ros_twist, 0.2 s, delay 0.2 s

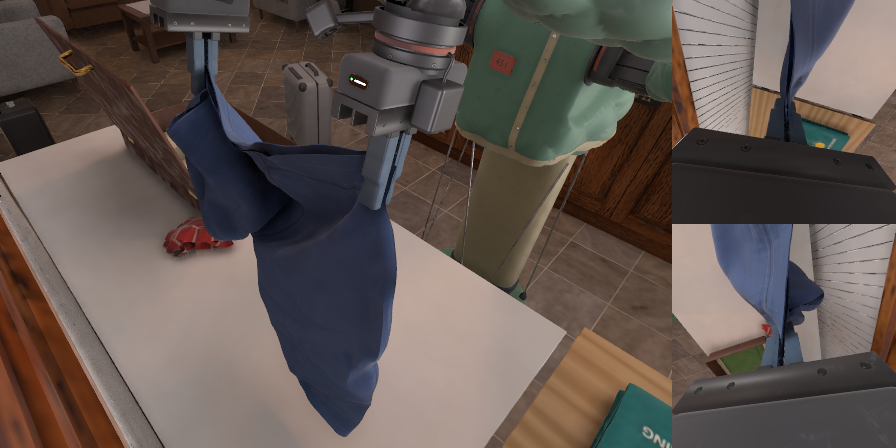R 903 -119 502, 21 0 -98, 98 -1 21, 4. L 905 203 502, 21 0 -98, -98 1 -21, 3. Base. Camera 1146 394 736, -52 -53 -67, -72 69 1

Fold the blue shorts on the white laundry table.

right_twist: {linear: {x: 0.177, y: -0.013, z: -0.003}, angular: {x: -0.02, y: -0.20, z: 0.01}}
right_gripper: {position: 0.000}
left_twist: {linear: {x: 0.175, y: 0.004, z: -0.001}, angular: {x: -0.04, y: -0.19, z: 0.00}}
left_gripper: {position: 0.000}
cmd_vel: {linear: {x: 0.000, y: 0.000}, angular: {z: 0.00}}
